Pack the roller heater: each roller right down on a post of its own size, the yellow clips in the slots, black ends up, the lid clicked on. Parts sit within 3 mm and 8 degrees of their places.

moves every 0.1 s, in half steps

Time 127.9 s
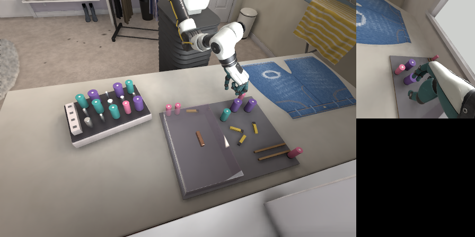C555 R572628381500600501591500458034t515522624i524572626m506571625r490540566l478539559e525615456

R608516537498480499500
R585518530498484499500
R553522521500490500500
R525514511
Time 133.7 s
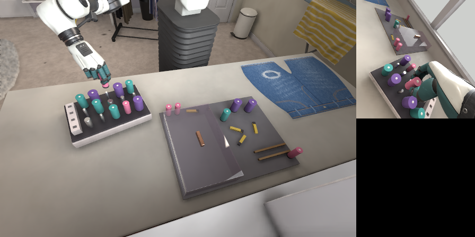C555 R433614371500600500578500438016t515532624i524565625m506560624r490543556l478541551e427579461

R486508507t502518494i498489497
Rt502517495
Rt502516495
Rt502515495m500495498
Rt502514496i498489497
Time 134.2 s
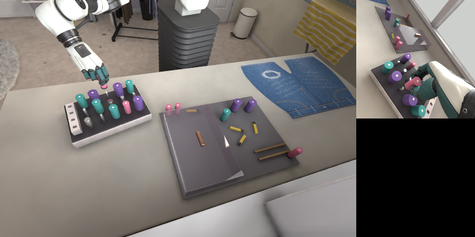C555 R432615371500600500578500438016t515532624i524565625m506561625r490543556l478541551e427579462

Ri498490497m500496499
Rt502513496
hold
hold
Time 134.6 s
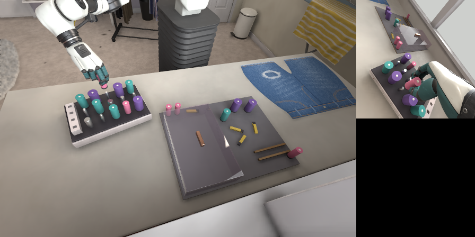C555 R432615371500600500578500438016t515532624i523565625m506561625r490543556l478541551e427579461

Rt501512496
Rm500497498
R502496507i499491497
hold
Rt502514496i499490497m500496499
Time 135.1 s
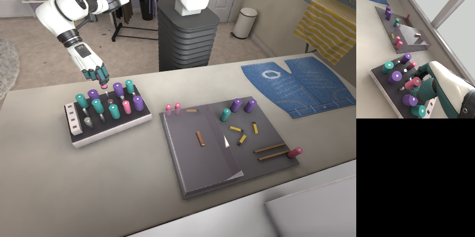C555 R432615371500600500578500438016t515531624i524565625m506561624r490543556l478541551e426579462

Rt502516495i498489497
Rt502517495m500495499
Rt502516495m500495498
R502504507
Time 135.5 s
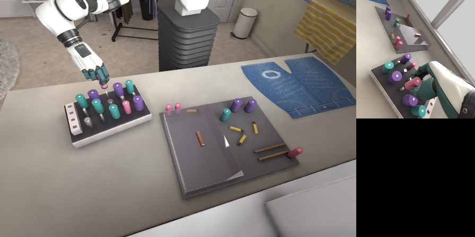C555 R432615371500600500578500438016t515532624i523565625m506561625r490543556l478541551e426579462

R499518507500502497500t502514496
R498532509
R499542507500500497500t501513496i499489497m501496498
R500550506
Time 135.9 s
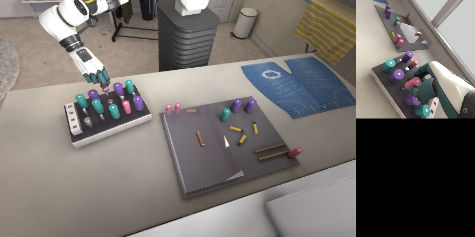C555 R432620372501600500578499437016t515531624i523565625m506560625r490543556l478541551e425579463

R503558505i499490497m500497499
R502556504t501507498i499495498m500498499
R503548505t501500500i499500500m499500500
R502530504t500499500i499501500
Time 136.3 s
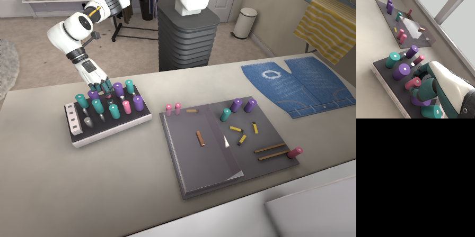C555 R432631372502600500578499437018t515530624i524565625m506561625r490543556l478541551e427584463

hold
hold
hold
hold
Rt501496500i500505500m501507500
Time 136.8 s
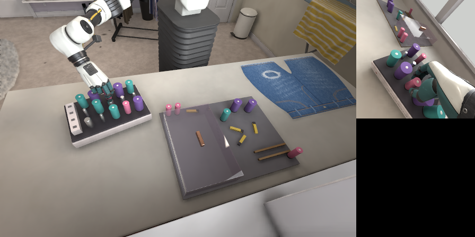C555 R432634372502600500578499437020t515529624i523566625m505561625r490543556l478541551e427585463

R500494506t501495500i500506500m501510500r500499502l501498503
R502492507t500495500i500504500r500498506l500498505
R500488506i501500500m500504500r500498504l500499504
R502468504t500499500r500498506l500499506
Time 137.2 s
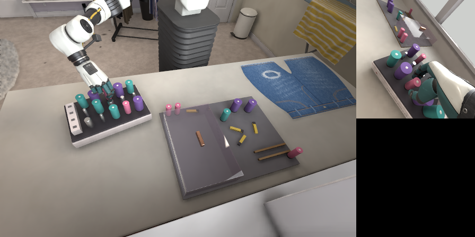C555 R432633372502600500578499437032t515524624i524570625m506571625r490541560l478540555e427584463

R505448504i500499500r500499505
R524432502499496502500r500499505
R551432502496490502500r500500502
R586450498493484505500r500500501
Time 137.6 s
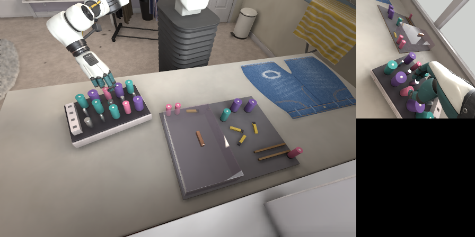C555 R437621371501600498580498440032t515524624i524570625m506571625r490540565l478539559e426581463

R610474494491480508500
R626492492489476509500
R628496489488476508500
R628500489486478507500
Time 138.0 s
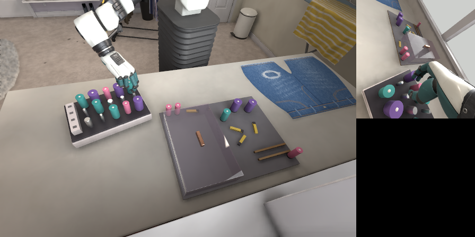C555 R460620368496600491588500453032t515524624i524570625m506571625r490540566l478539559e432589460

R628504489486480507500
R626510492485480508500
R627516493484480507500
R626518495482482506500
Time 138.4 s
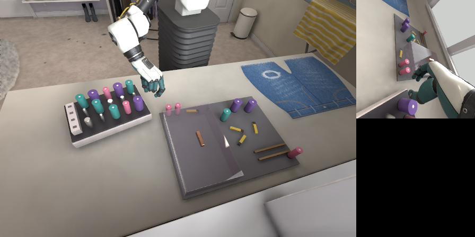C555 R484623366493598481594500465032t515524624i524570625m506571625r490540566l478539559e447604453

R625520496482482506500
R620526498482484506500
R611532500482486506500
R575538501487490502500
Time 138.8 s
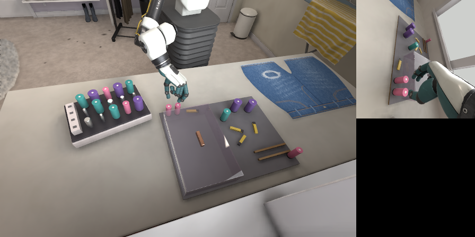C555 R506628364492595469597500475032t515524624i524570625m506571625r490540566l478539559e467616451

R540536503
R509524502497498500500
hold
R500500503
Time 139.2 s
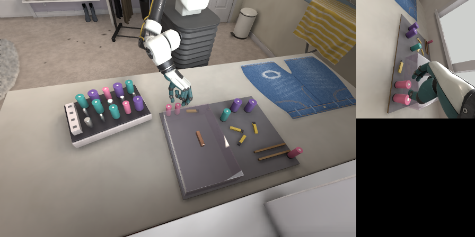C555 R509633364492594467597500476032t515524624i524570625m506571625r490540566l478539559e471619453

hold
hold
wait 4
R499494502
hold
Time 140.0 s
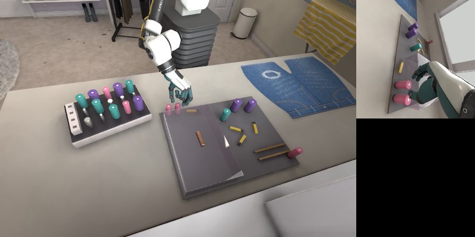C555 R509633364492594467597500476032t515524624i524570625m506571625r490540566l478539559e471619453

hold
hold
R502500501500502500500
R500506503500504500500
R500522503
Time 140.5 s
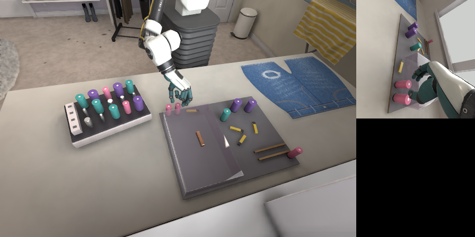C555 R509634364492594467597500475032t515524624i524570625m506571625r490540566l478539559e471620453

R500534503
R500540503
R502534501t500504500i500495500m500497501
R502520501
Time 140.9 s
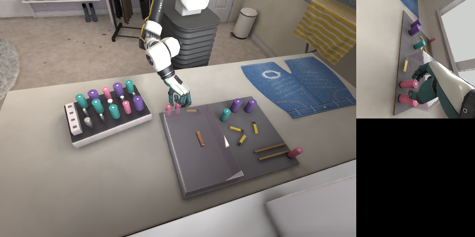C555 R509641364492594467597500475030t515524624i524569626m506569625r490540566l478539559e471622456

R502506501t500504500i500495500m500496500
R500498503t500504500i500495500m500495500
Rm500495500
Rt500506499i500496499m500498499
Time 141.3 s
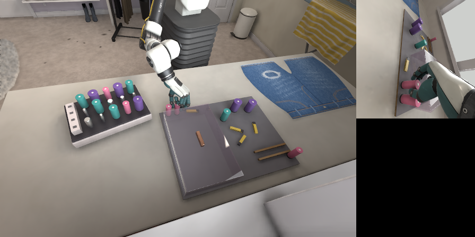C555 R509642364492594467597500475021t515528624i524564626m506563625r490540566l478539559e471622456

Rt502519494i499491496m500494496r500500498l501501498
Rt503528489i498486494m499490494r500500497
R502482501t503523491i498488495m499491496l501501497
R502458501t502519494i498488497m500492498r500500497
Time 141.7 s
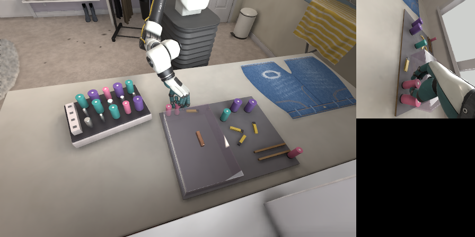C555 R509642364492594467597500475016t515532623i524564625m505562624r490540563l479540557e471622456

R497424503t502517495m500493498r500500497l500500498
R490396505500498500500l500500498
R469392508500494500500t502516495i498489496r500500497l500500498
R441410513500488500500t502514496i498490497m500495498l500501498
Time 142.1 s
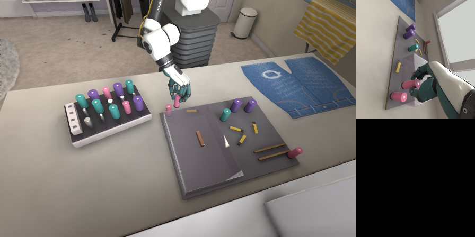C555 R507625364492594467597500476017t515531624i524563625m506562624r490540560l479540554e468616451

R411438518500482500500i498491497r500501497l500501498
R391456520500476500500l500501498
R382464520500474500500t503516495i498490497m500494498l500501498
R378466522500472500500t503514496i498491497m500496498r499501498
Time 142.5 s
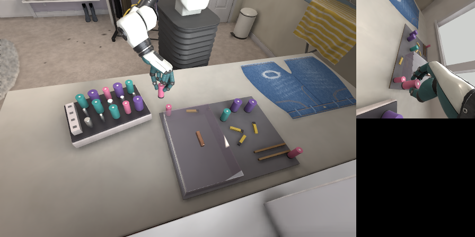C555 R488616367496594466599500490017t515530624i524563625m506562624r490541557l478541552e446603453

R383468523500474500500t502512497i498492498m500497499
R385472523501474498500t502511497r499501499
R402482519501478498500r500502499
R427498514500484500500
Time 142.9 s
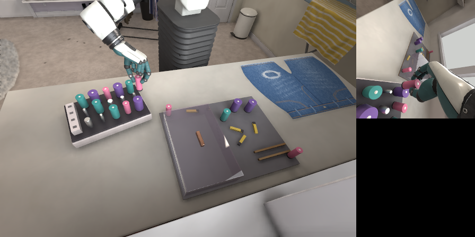C555 R466612371503594466600500507018t516530624i523564626m506562624r490542556l478542551e432587458

R460508510500490500500
hold
hold
R502496504
hold
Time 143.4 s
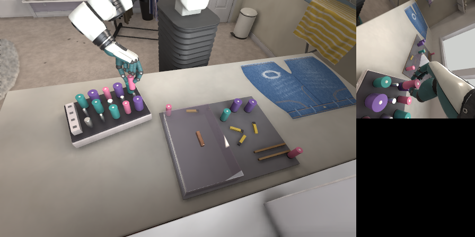C555 R461613372504594466599499511018t516530624i523564626m506562624r490543556l478542551e430585459

hold
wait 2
R499510504506500500500t500511497m500498499
R499526504513500498500
R500540506
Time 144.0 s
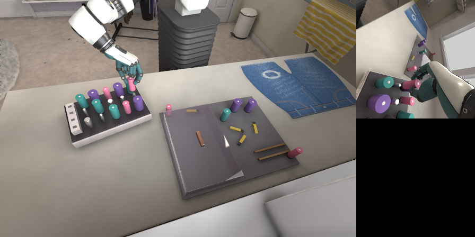C555 R460617372505595471599498511018t515530624i523564626m506563624r490543556l478542551e432587458

R502546504
R500554506
R500560506t502508498i499493498
R500552503t501503500i500498500m500499500
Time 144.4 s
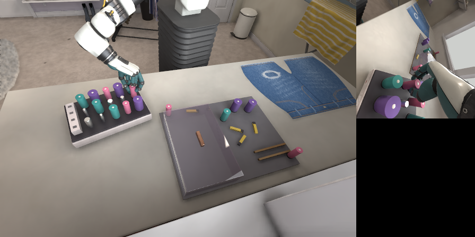C555 R461628373505596472599498511018t515530624i523564626m506563624r490543556l478542551e433591459

R500538503t500499500i500501500m500501500
R500520503
hold
hold
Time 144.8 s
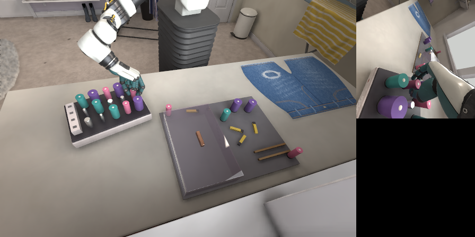C555 R460632372505596471599498511021t515528624i524565626m506564625r490543556l478542551e434593459

R502496504
hold
Rt500495500i500507500m500507500r500498502l500499502
R500494503t500493500i500507499m500508500r500499504l501497503
Rt500494500m500506500r500498507l501498505
R500492503t500498500i500501500m500501501
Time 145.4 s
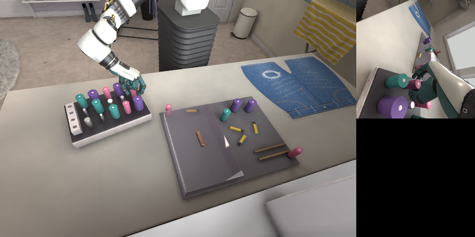C555 R461632372505596471599498511034t514523624i524572625m506571625r490542560l479539554e434593459

R502480504i500499500r500499503l500500502
R502458504r500500502l500500502
R517442502501504498500t501497500i500503500m500504500r500500502
R542438497504512498500
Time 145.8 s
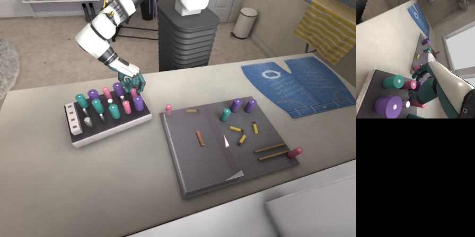C555 R461626372505596472599498510034t515522624i524571625m506571626r490541564l478539557e433591459

R577452493507520498500r500500502l500500502
R603472488508528499500
R620492486510532498500
R625502486508532497500r500499501
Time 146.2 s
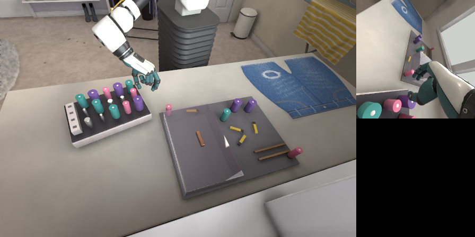C555 R478620370502597476600496494040t515520624i524574625m506574625r490541565l478539559e441598454

R625506486508532497500
R626506485508532497500
R625504483510534498500
R624504485510534498500
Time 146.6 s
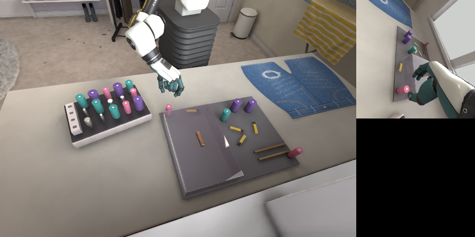C555 R502622367500598482596495472040t515520624i524574625m506575625r490540566l478539559e463610449

R624506485510534498500
R624506485508532497500
R624506485508532497500
R624506485508532497500
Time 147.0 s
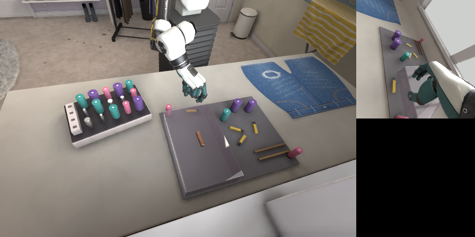C555 R525624363499599489588496452040t515520624i524574625m506575625r490540566l478539559e489615446

R624506485510534498500
R622506483508534499500
R618512485507532498500
R612524486507530498500
